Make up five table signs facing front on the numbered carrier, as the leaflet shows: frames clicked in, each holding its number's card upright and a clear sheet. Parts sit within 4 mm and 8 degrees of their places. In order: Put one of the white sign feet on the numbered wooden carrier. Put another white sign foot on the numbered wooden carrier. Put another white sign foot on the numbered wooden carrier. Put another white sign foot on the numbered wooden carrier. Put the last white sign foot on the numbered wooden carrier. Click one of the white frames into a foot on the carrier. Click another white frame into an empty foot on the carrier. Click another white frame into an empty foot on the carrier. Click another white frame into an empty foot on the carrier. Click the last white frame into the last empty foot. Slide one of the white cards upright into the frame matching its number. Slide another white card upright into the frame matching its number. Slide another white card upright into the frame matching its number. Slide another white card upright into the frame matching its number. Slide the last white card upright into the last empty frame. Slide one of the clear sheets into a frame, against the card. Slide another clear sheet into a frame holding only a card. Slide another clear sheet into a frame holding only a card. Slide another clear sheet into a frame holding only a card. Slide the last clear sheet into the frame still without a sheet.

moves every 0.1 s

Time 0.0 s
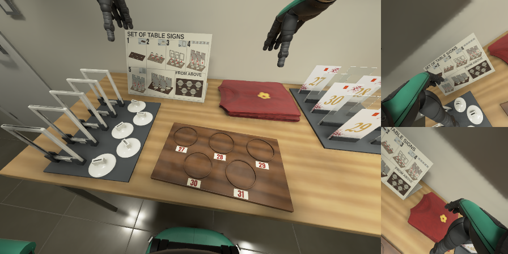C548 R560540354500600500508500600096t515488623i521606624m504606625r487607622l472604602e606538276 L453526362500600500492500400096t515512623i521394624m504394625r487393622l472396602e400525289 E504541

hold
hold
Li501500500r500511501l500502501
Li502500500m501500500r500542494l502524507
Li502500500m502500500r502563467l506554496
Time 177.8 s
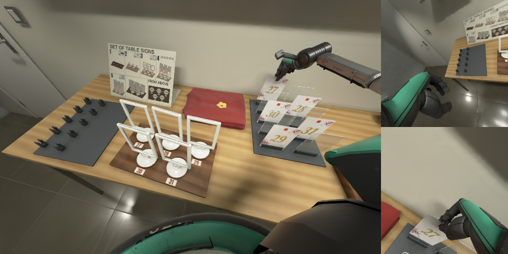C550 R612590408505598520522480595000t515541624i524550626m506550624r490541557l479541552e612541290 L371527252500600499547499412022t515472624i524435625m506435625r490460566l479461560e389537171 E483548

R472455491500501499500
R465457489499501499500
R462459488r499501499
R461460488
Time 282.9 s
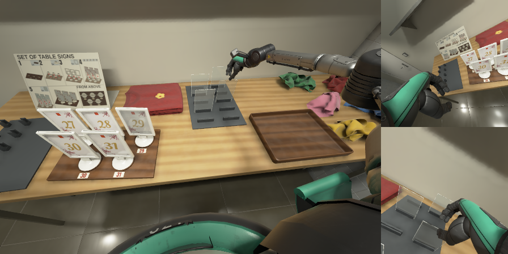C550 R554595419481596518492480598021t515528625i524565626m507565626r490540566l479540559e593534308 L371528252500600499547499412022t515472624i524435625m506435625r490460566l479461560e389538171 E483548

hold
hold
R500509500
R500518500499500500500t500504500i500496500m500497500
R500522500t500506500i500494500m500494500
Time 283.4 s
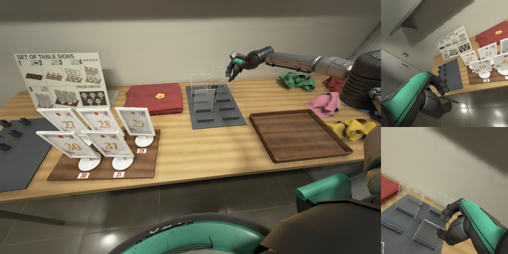C549 R554598419481597518492481598020t515529625i524564626m507564626r490540566l479540559e593536309 L371528252500600499547499412022t515472624i524435625m506435625r490460566l479461560e389538171 E483548

R500518500t500506500i500494500
R500511500t500506500i500493500m500494500
Rt500505500i500493500m500494500
Rt500505500i500493500m500494500
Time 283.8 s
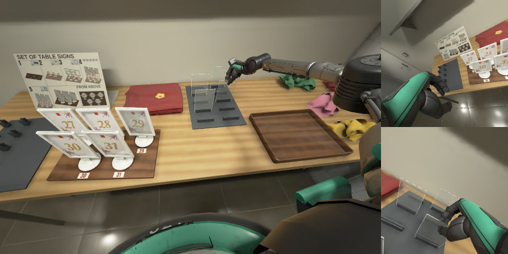C550 R554604419481597517492481598004t515537625i524555626m507556626r490540566l479540559e591538309 L371528252500600499547499412022t515472624i524435625m506435625r490460566l479461560e389538171 E483548

Rt500506499m500494499
Rt500502499i499497499m499498499
Rt502520492i497488495m499490495r500500499l500500499
Rt505536481i494481491m498483490r500500497l500500497
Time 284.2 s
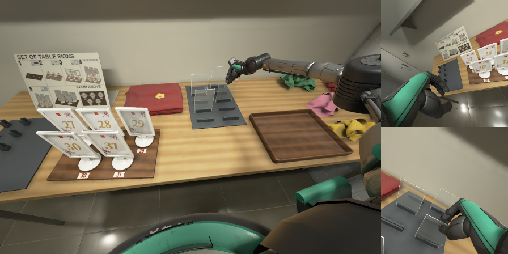C550 R554603419481597517492481598000t515540624i524551626m506552625r490540565l479540559e591538309 L371528252500600499547499412022t515472624i524435625m506435625r490460566l479461560e389538171 E483548

Rt507545471i493476487m498479486
Rr500500497l501501498
Rr500500497l501501498
Rt507542472l501501498
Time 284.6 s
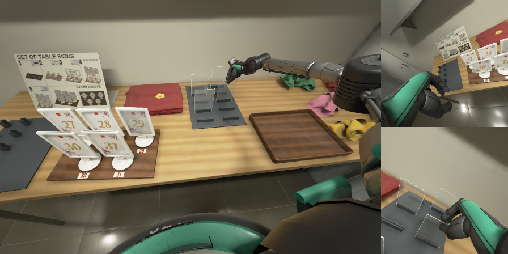C550 R554603419481597517492481598000t515542624i523551626m506551625r490540562l479540555e591538309 L371528252500600499547499412022t515472624i524435625m506435625r490460566l479461560e389538171 E483548

Rr500500497l500500498
R500498500
R500491500i493475486r500501497l500500498
R500482500
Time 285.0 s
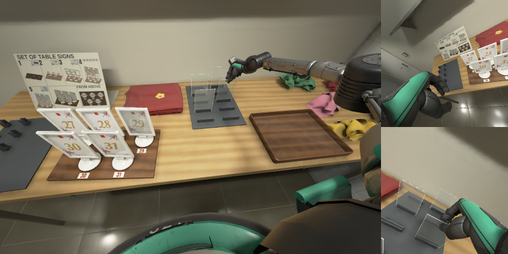C550 R554601419481597517492481598000t515542623i524551626m506551625r490540558l478541553e592537309 L371528252500600499547499412022t515472624i524435625m506435625r490460566l479461560e389538171 E483548

R500475500
R500473499r500501499l500501499
R500475500
R500481500
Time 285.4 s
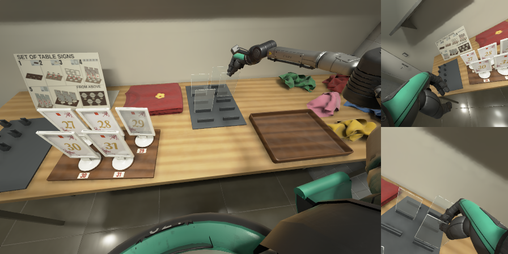C549 R554591419481597517492481598000t515542623i524551626m506551625r490541557l478542552e594534308 L371528252500600499547499412022t515472624i524435625m506435625r490460566l479461560e389538171 E483548

R500489500r500501499
hold
hold
hold
R492489493e504489497
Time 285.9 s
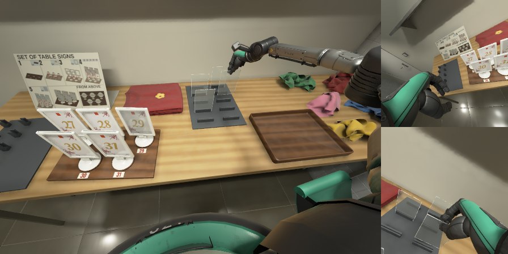C550 R554589419481597517492481598000t515542623i524551626m506551625r490542556l478542551e594533308 L371528252500600499547499412022t515472624i524435625m506435625r490460566l479461560e389538171 E483548

R483477486e508484494
R474465480500501499500
R471461476
R468457475500501499500
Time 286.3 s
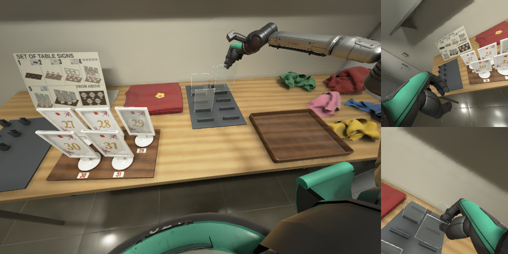C550 R546577412482597518493481598000t515542623i524551626m506551625r490542556l478542551e597526305 L371527252501600499547499412022t515472624i524435625m506435625r490460566l479461560e389538171 E483548

R468459474
R464463472
R462469470499501500500
R458476468499501499500
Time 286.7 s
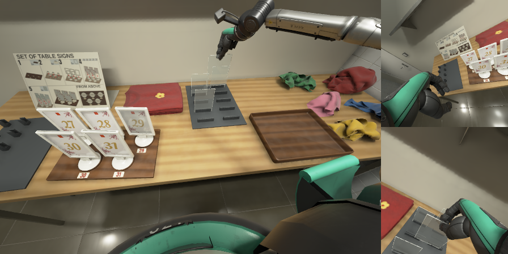C550 R532563401482597518494480598000t515542623i524551626m506551625r490542556l478542551e598521303 L371527252500600499547499412022t515472624i524435625m506435625r490460566l479461560e389538171 E483548

R456482466500501499500
R454486464500501499500e488485505
R455487464500501499500
R455486465499501499500
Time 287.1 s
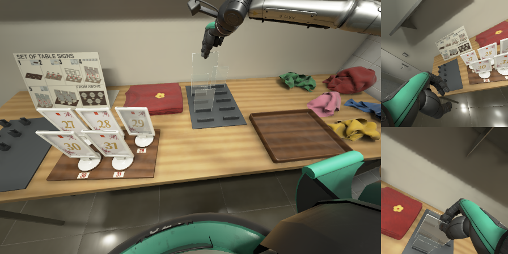C550 R514556387484597519495480598000t515542623i524551626m506551625r490542556l478542551e594515305 L371528252500600499547499412022t515472624i524435625m506435625r490460566l479461560e389538171 E483548

R455487465499501499500
R454488465499501499500
R454487464500501499500
R455487464500501499500
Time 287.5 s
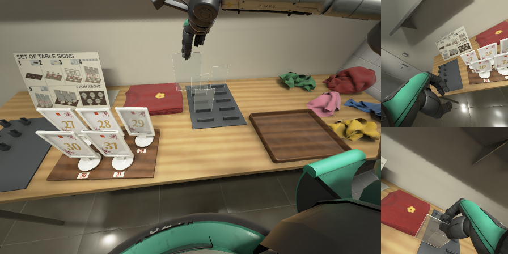C550 R496551373486597519497480598000t515542623i524551626m506551625r490542556l478542551e585510309 L371528252500600499547499412022t515472624i524435625m506435625r490460566l479461560e389538171 E483548

R455487464500501499500e465481507
R455488464499501499500e461479505
R455488465499501498500
R454489464
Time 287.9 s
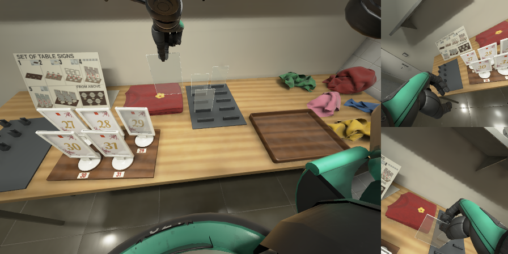C550 R478546359488597519498481598000t515542623i524551626m506551625r490542556l478542551e570502311 L371528252500600499547499412022t515472624i524435625m506435625r490460566l479461560e389538171 E483548

R454490464500501499500
R455492464
R455493464500501499500t507541473r500501499
R454494464500501499500
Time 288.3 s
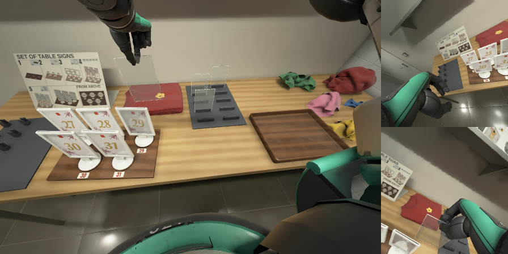C550 R460543344490598519499480598000t515542623i524551626m506551625r490542556l478542551e551497311 L371528252500600499547499412022t515472624i524435625m506435625r490460566l479461560e389538171 E483548

R454494464500502499500
R454495464500502499500
R454495463500502498500
R455496464e449507483
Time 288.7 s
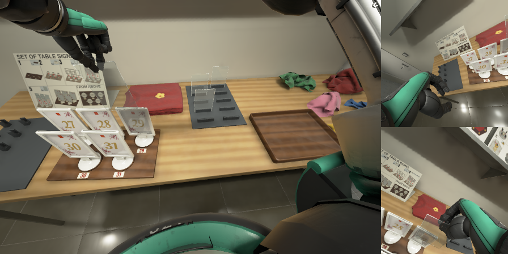C550 R441541330492598520502480598000t515542623i524551626m506551625r490543556l478542551e530495305 L371528252500600499547499412022t515472624i524435625m506435625r490460566l479461560e389538171 E483548

R458497466e454511483
R468501474
R478504483
R490503492
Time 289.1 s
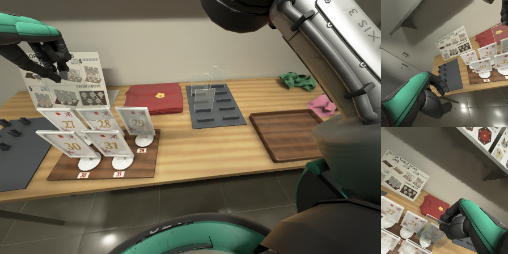C550 R427541319493598520502480598000t515542623i524551626m506551625r490543556l478542551e515498299 L371528252501600499547499412022t515472624i524435625m506435625r490460566l479461560e389538171 E483548

hold
R501500500
hold
hold
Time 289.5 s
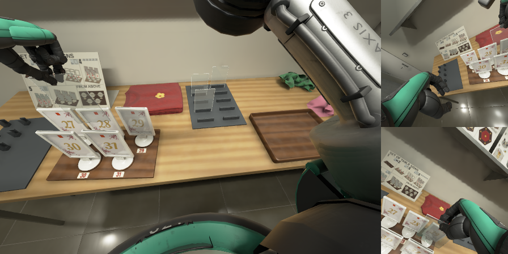C550 R426541318493598520502480598000t515542623i524551626m506551625r490543556l478542551e514499299 L371527252500600499547499412022t515472624i524435625m506435625r490460566l479461560e389538171 E483548

hold
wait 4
R500507498
R499514497
R499516498
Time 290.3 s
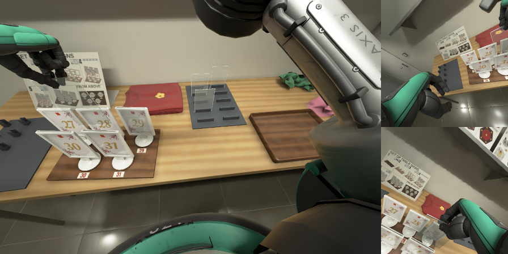C550 R426544317493598520502480598000t515542623i524551626m506551625r490543556l478542551e514500299 L371527252500600499547499412022t515472624i524435625m506435625r490460566l479461560e389538171 E483548

R500512500
R500507501
hold
R500500500
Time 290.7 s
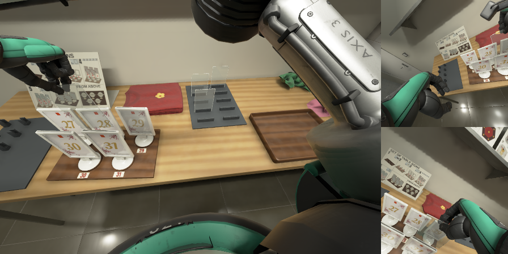C550 R426547317493598520502480598000t515542623i524551626m506551625r490543556l478542551e513501299 L371527252500600499547499412022t515472624i524435625m506435625r490460566l479461560e389538171 E483548

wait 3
R501501500
R501503501t506541474i492474486
R501505501
R500505502500501500500
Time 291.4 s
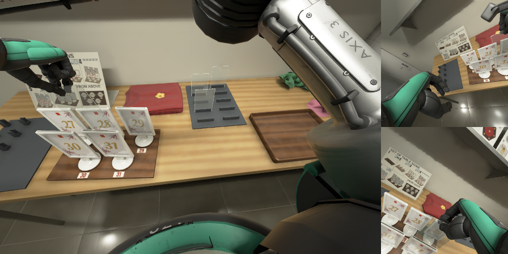C550 R426548318493598520502480598000t515542624i524550626m506551625r490543556l478542551e514501300 L371527252501600499547499412022t515472624i524435625m506435625r490460566l479461560e389538171 E483548

R500504501
R500504501e499507503
R500503501e500509505
Re500505503
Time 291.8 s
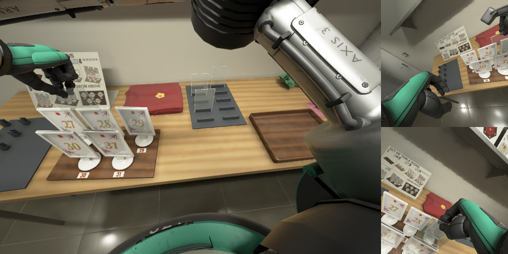C550 R426550318493598520503480598000t515542624i524550626m506551625r490543556l478542551e513504301 L371527252501600499547499412022t515472624i524435625m506435625r490460566l479461560e389538171 E483548

hold
R501500500
hold
R500500501499500500500
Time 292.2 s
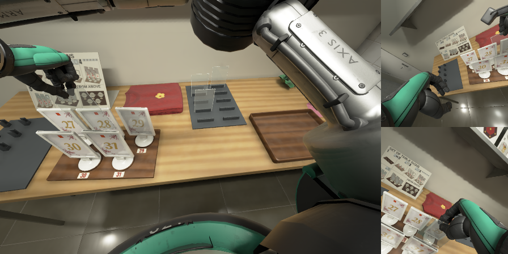C550 R426550318493598520503480598000t515542624i524550626m506551625r490543556l478542551e513504301 L371528252500600499547499412022t515472624i524435625m506435625r490460566l479461560e389538171 E483548

R498500510495500500500
R496500520489500500500
R497501526486500500500
R499501525486500500500
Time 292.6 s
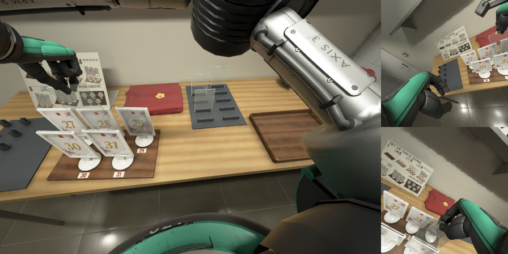C550 R425551324493599508503492600000t515542624i524550626m506551625r490543556l478542551e514506303 L371528252500600499547499412022t515472624i524435625m506435625r490460566l479461560e389538171 E483548

R501501516491500501500
hold
R501501500
R500503499
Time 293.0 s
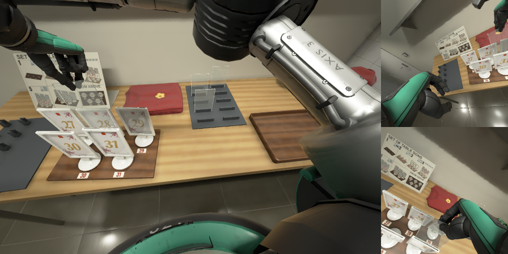C550 R425551328492600500503501600000t515542624i524550626m506551625r490543556l478542551e514508304 L371528252500600499547499412022t515472624i524435625m506435625r490460566l479461560e389538171 E483548

R500505499
R499505498501500500500
R500503489506500500500
R500501479511500499500
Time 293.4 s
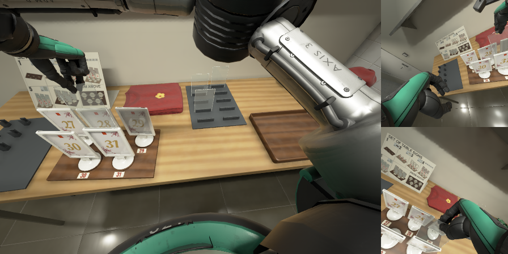C550 R425553326492600502503498600000t515542624i524550626m506551625r490543556l478542551e514508304 L371528252501600499547499412022t515472624i524435625m506435625r490460566l479461560e389538171 E483548

R500499472514500500500
R500500474514500500500
R500500484509500500500
hold
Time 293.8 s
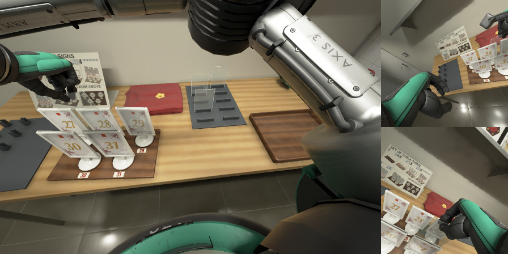C549 R425553318493598520503480598000t515542624i524550626m506551625r490543556l478542551e512505301 L371528252501600499547499412022t515472624i524435625m506435625r490460566l479461560e389538171 E483548

hold
R501500501i492474485
hold
hold
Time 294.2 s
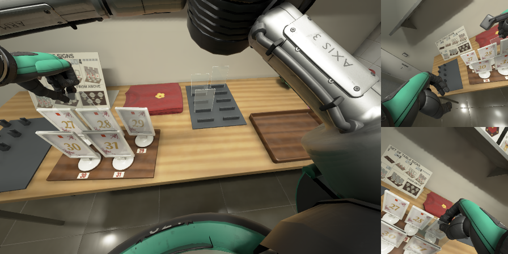C550 R425553318493598520503480598000t514542624i524550626m506551625r490543556l478542551e512505300 L371528252500600499547499412022t515472624i524435625m506435625r490460566l479461560e389538171 E483548

hold
R500500500
R501501500
R504506500500500503500e506509509
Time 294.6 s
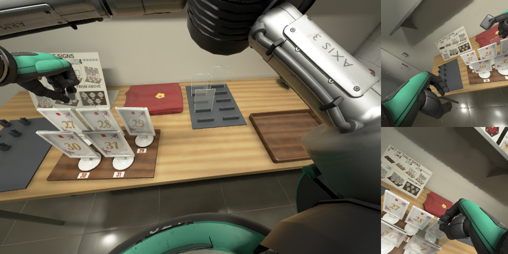C550 R425553317493598520503480598000t514542624i524550626m506551625r490543556l478542551e512505301 L371528252501600499547499412022t515472624i524435625m506435625r490460566l479461560e389538171 E483548

R509512500501500506500e512515516
R512516500501500508500e517515518
R512517500501500508500e515513515
R507523500500501505500e508520512
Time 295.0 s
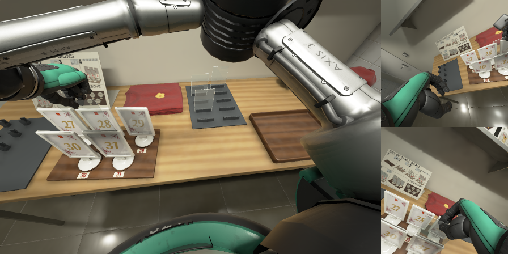C550 R429559317483596521505479598000t514542624i524550626m506551625r490543556l478542551e517510307 L371528252501600499547499412022t515472624i524435625m506435625r490460566l479461560e389538171 E483548

R502529500e501526509
R500534500e498533508
R499533500e498530506
R500531500e498530504
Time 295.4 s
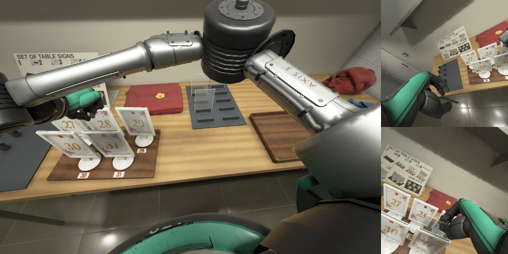C550 R429571317482596521506480598000t514542624i524550626m506551625r490543556l478542551e518522310 L371527252501600499547499412022t515472624i524435625m506435625r490460566l479461560e389538171 E483548

R500528500e499528503
R501523500e500522502
R501522500e500519501
R500512500e499512500
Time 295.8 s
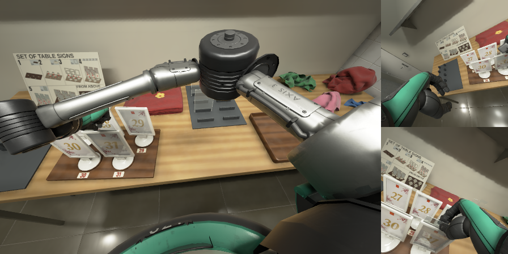C550 R429581317482596521506480598000t514542624i524550626m506551625r490543556l478542551e517531311 L371527252500600499547499412022t515472624i524435625m506435625r490460566l479461560e389538171 E483548

hold
hold
hold
hold
hold
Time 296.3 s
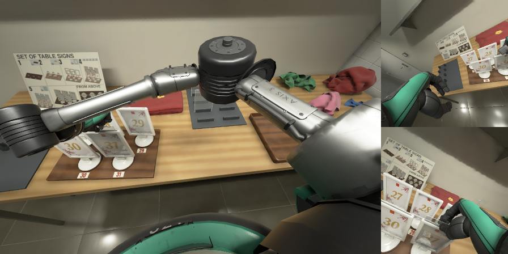C550 R429582317482596521506480598000t514542624i524550626m506551625r490543556l478542551e517533311 L371527252501600499547499412022t515472624i524435625m506435625r490460566l479461560e389538171 E483548

Rt503523490i496486494m499489494
R500498500t500499500i500499500m500499500
Ri500501500m501501500
Rt501499500i500501500m502502500
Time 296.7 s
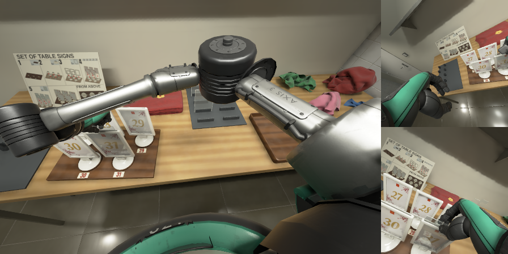C550 R429582317482596521506480598000t514539624i524552626m505553625r490543556l478542551e517532311 L371528252501600499547499412022t515472624i524435625m506435625r490460566l479461560e389538171 E483548

Rt500500499i500502499m501502499
Rt500499499i500502499m500502499
Rt500493500i501511500m500508500r500498504l500499501
Rt501488500i500514500m500512501r500499503l501497503
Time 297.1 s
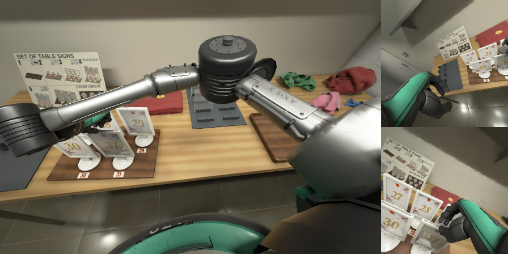C550 R429582317482596521506480598009t514535624i524559625m506559625r490542558l478541552e517532311 L371528252501600499547499412022t515472624i524435625m506435625r490460566l479461560e389538171 E483548

Rt501491501i500510500m500509501r500498507l501498505
Rr500500504l500499503
Rr500500502l500500502
Rr500500502l500500502
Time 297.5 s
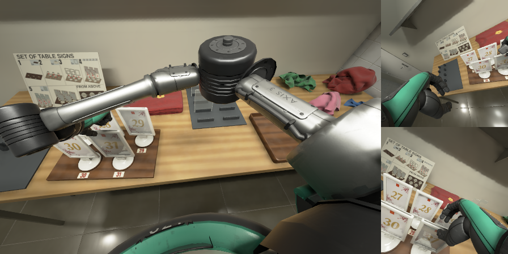C550 R429582317482596521506480598023t515528625i524566625m506565625r490541562l478539556e517532311 L371528252501600499547499412022t515472624i524435625m506435625r490460566l479461560e389538171 E483548

R501496500m501500500
R503485501
R509477506r500500502l501500502
R523483516
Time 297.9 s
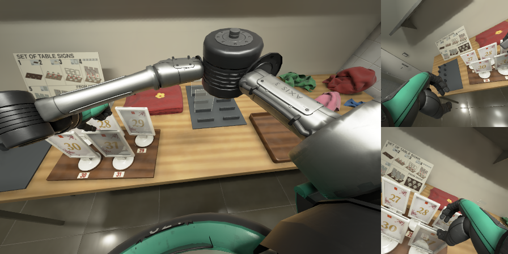C550 R432576319482596521506480598023t515528625i524566625m507565625r490541565l479539559e519530312 L371528252501600499547499412022t515472624i524435625m506435625r490460566l479461560e389538171 E483548

R537494527500500499500
R544502532500500498500
R545504533500500498500r500499501e545501514
R544505532500500498500e546502511
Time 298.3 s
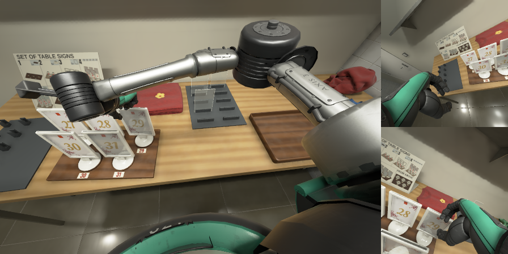C550 R449577331484596521505480598023t515528625i524566625m507565625r491540566l479539559e535529318 L371528252501600499547499412022t515472624i524435625m506435625r490460566l479461560e389538171 E483548

R544506531499500498500e547501508
R544509530500500498500e546502505
R543511531500501498500
R542513531500501497500
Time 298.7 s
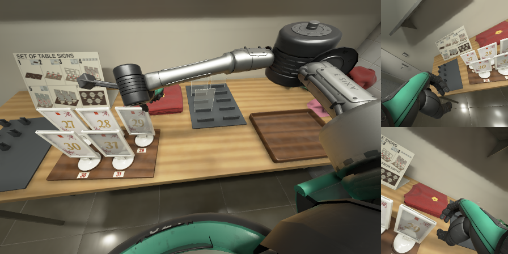C550 R466580344486597521505480598023t515528625i524566625m507565625r491540566l479539559e554529320 L371527252501600499547499412022t515472624i524435625m506435625r490460566l479461560e389538171 E483548

R542514531500500496500
R542517529
R540518528
R535517524
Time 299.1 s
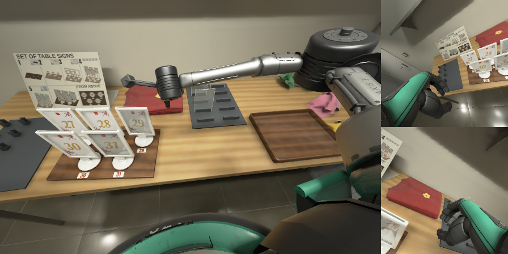C550 R483587355489597521504480598023t515528625i524566625m507565625r491540566l479539559e570531318 L371527252501600499547499412022t515472624i524435625m506435625r490460566l479461560e389538171 E483548

R528513519
R515507511
hold
hold
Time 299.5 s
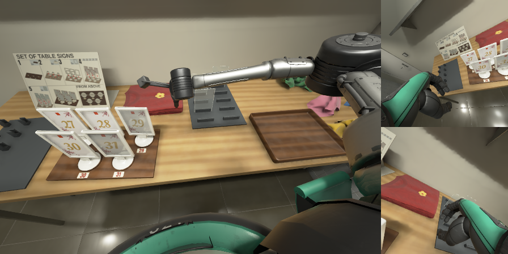C550 R488590359489597520504480598023t515528625i524566625m507565625r491540566l479539559e577532316 L371527252500600499547499412022t515472624i524435625m506435625r490460566l479461560e389538171 E483548

hold
hold
B503498503
B511495509
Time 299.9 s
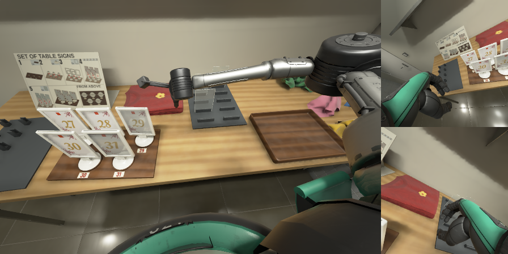C549 R488590359489597521504479598023t515528625i524566625m507565625r491540566l479539559e577532317 L371527252501600499547499412022t515472624i524435625m506435625r490460566l479461560e389538172 E483548

B522490518
B531487525
B536484530
B538484531
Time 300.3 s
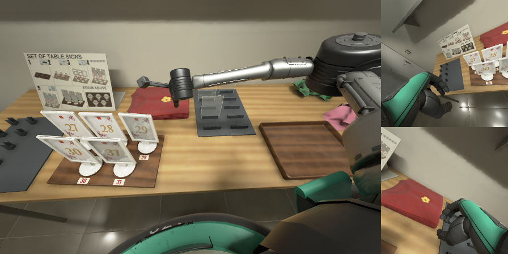C550 R488590359489597521504480598023t515528625i524566625m507565625r491540566l479539559e577532313 L371527252500600499547499412022t515472624i524435625m506435625r490460566l479461560e388538170 E483548

B536485530
B530487525
B521490518
B511495509
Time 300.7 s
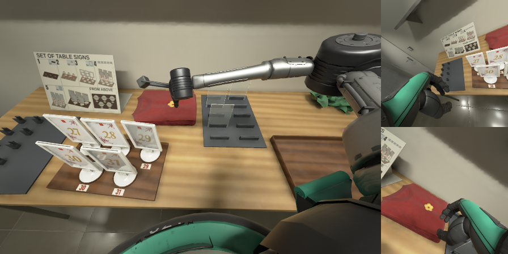C550 R488590359489597520504480598023t515528625i524566625m507565625r491540566l479539559e577532315 L371527252500600498547498412022t515472624i524435625m506435625r490460566l479461560e389537170 E483548

R501498497
hold
hold
hold
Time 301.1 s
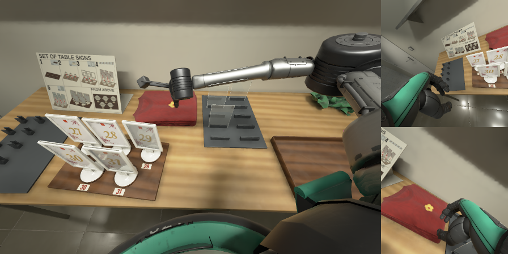C549 R488590359489597521504479598023t515528625i524566625m507565625r491540566l479539559e577532317 L371527252501600499547499412022t515472624i524435625m506435625r490460566l479461560e389538172 E483548

hold
hold
hold
hold
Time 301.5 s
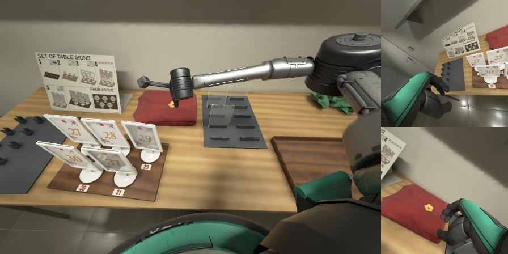C550 R488590359489597521504480598023t515528625i524566625m507565625r491540566l479539559e577532316 L371527252500600499547499412022t515472624i524435625m506435625r490460566l479461560e389538171 E483548

R510500506
R522500516500500499500
R535501525
R541501530500500499500
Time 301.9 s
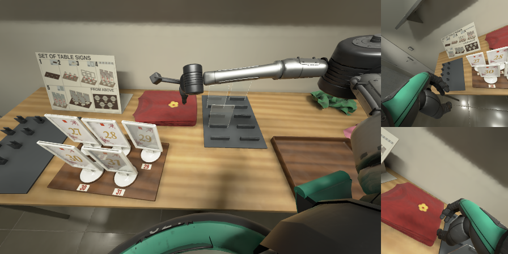C550 R496590364490597521504480598023t515528625i524566625m507565625r491540566l479539559e583532314 L371527252501600499547499412022t515472624i524435625m506435625r490460566l479461560e389538171 E483548

R545502532500500498500
R545501532
R545501532500500498500
R545501532
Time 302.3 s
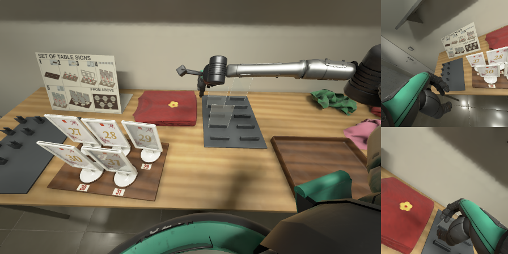C550 R516591379493598520503480598023t515528625i524566625m507565625r491540566l479539559e594532308 L371527252501600499547499412022t515472624i524435625m506435625r490460566l479461560e389538171 E483548

R545501532500501498500
R545501532
R545501532e510498492
R545501532501500498500
